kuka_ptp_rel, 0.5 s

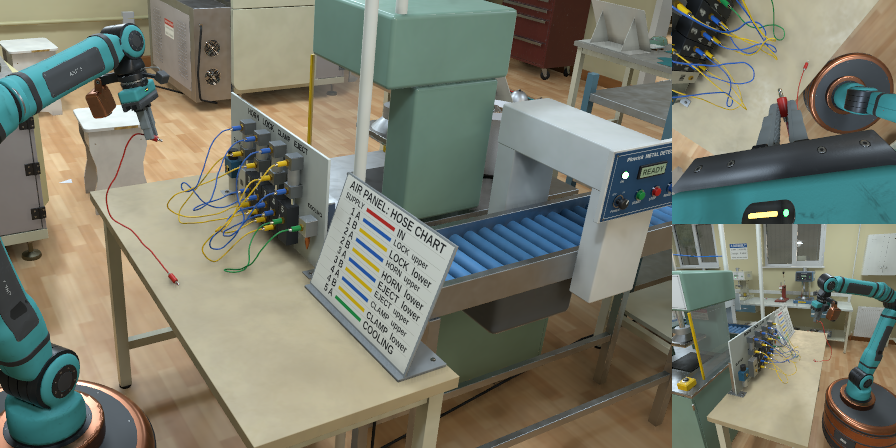R joints -19 -20 102 -15 95 -106, 445 72 363, 14 -22 -97, -83 -55 0, 12. Camera -536 -1411 984, 68 59 -44, 68 -73 5

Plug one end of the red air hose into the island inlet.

PTP_REL {A1 -0.21, A2 0.21, A3 -0.20, A4 -0.02, A5 0.03, A6 0.21}
GRIP(0.0)
